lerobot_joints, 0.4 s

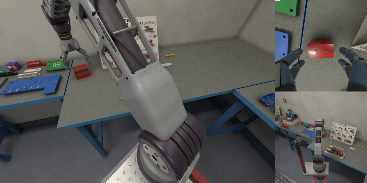R joints 2 40 78 0 63 102, 966 -26 892, 0 0 -100, -25 -97 0, 99, tips 18 -57 146, 18 58 147, -18 58 146, -18 -57 146. Torso joints 300. Base. Camera 299 134 1271, 48 -48 -73, -71 -70 0
{"j1.pos": 2.3, "j2.pos": 39.7, "j3.pos": 77.9, "j4.pos": 0.1, "j5.pos": 62.6, "j6.pos": 102.0, "grip.pos": 78, "thumb_x.pos": 18.2, "thumb_y.pos": -57.3, "thumb_z.pos": 146.4, "index_x.pos": 18.4, "index_y.pos": 57.5, "index_z.pos": 146.5, "middle_x.pos": -18.4, "middle_y.pos": 57.9, "middle_z.pos": 146.4, "ring_x.pos": -18.4, "ring_y.pos": -57.2, "ring_z.pos": 146.5, "t1.pos": 299.7, "forward.pos": 0.0, "left.pos": 0.0, "turn_left.pos": 0.0}

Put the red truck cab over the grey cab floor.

{"j1.pos": 2.3, "j2.pos": 40.0, "j3.pos": 78.3, "j4.pos": 0.0, "j5.pos": 61.9, "j6.pos": 102.6, "grip.pos": 78, "thumb_x.pos": 18.1, "thumb_y.pos": -57.4, "thumb_z.pos": 146.3, "index_x.pos": 18.4, "index_y.pos": 57.8, "index_z.pos": 145.9, "middle_x.pos": -18.4, "middle_y.pos": 57.8, "middle_z.pos": 146.5, "ring_x.pos": -18.4, "ring_y.pos": -57.5, "ring_z.pos": 146.4, "t1.pos": 299.8, "forward.pos": 0.1, "left.pos": 0.2, "turn_left.pos": 0.0}
